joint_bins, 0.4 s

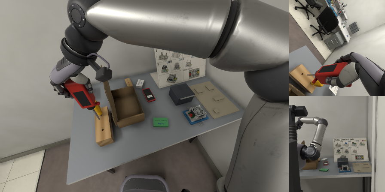R joints 142 9 77 89 -21 -56 -44, 329 198 357, 15 6 -99, -33 94 0, 36, tips 13 10 105, 17 59 106, 4 59 104, -11 59 102. Torso joints 718. Base. Head 2 50. Camera 128 3 587, 65 3 -76, 4 -100 0

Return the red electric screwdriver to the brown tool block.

112 122 111 155 117 170 124 67 128 128 128 128 128 128 128 128 128 128 128 128 128 128 128 128 128 128
